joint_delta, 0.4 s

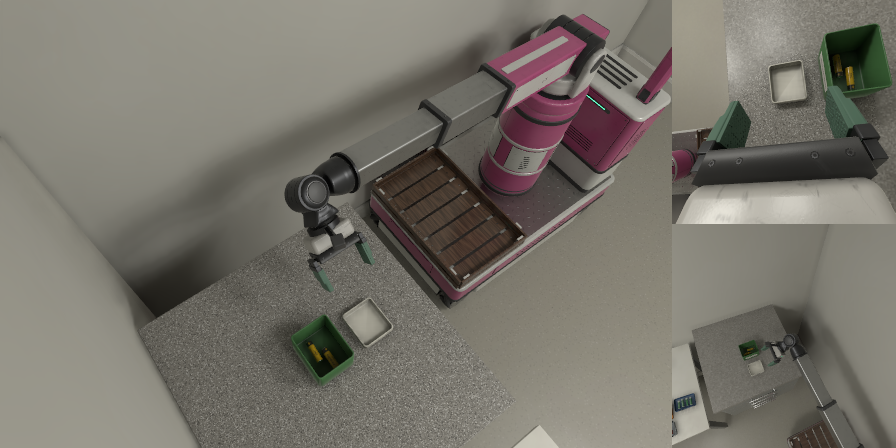R joints -5 102 214 251 50 -93 102, 920 234 138, 0 77 -64, 100 0 1, 94. Camera 1209 587 1145, -29 -40 -87, -81 58 1

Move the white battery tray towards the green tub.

R509508501501503488500500
